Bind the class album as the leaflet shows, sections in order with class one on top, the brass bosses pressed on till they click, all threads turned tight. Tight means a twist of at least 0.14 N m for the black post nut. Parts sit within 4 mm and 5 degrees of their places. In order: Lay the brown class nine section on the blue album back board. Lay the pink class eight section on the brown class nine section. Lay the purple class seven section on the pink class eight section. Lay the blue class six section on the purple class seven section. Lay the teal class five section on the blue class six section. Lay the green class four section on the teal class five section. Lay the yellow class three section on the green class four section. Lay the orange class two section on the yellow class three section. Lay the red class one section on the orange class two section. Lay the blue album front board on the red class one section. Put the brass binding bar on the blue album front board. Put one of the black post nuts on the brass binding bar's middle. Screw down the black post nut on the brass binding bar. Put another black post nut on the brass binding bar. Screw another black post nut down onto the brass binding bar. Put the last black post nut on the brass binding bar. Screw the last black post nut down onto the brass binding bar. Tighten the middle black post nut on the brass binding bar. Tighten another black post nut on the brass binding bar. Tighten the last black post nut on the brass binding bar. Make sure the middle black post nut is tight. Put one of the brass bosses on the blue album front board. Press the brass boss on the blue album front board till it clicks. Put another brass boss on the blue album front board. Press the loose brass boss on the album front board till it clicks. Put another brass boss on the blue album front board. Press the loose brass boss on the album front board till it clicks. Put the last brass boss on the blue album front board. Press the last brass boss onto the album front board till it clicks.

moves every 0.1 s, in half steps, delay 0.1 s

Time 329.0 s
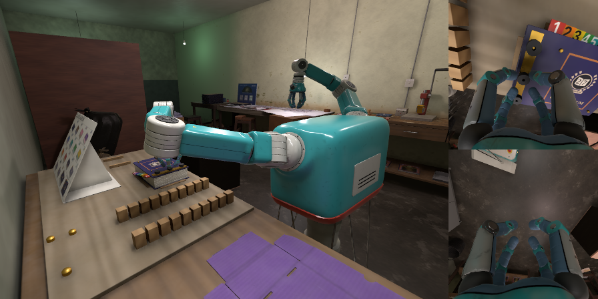C518 R599530560500600500485500599028t500479623i521500623m500521624r479500623e663510558 L440575456500600499404500471029t500521623i521500623m500479623r478500623e459528387

L501506498500392500500
L501504498498392499500
L500502500498400499500t500496500i496500500m500505500r504500500
L501504498500436500500t500495500i495500500m500506500r505500500
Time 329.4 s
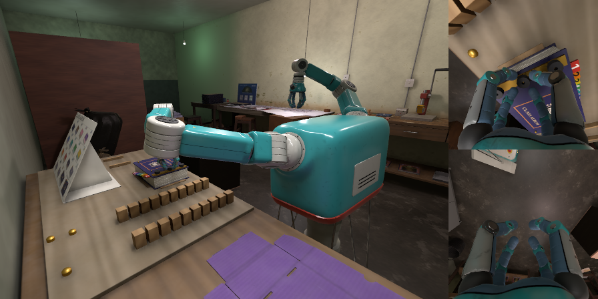C518 R599530560500600500485500599028t500479623i521500623m500521624r479500623e663510558 L440577456500600500455500411029t500521623i521500623m500479623r478500623e459529386

L501504498500476500500t500495500i495500500m500506500r505500500
L501502498t500495500i495500500m500506500r506500500
Lt500495500i495500500m500501499r506500500
Lt500499499i498500499m500503498r502500499
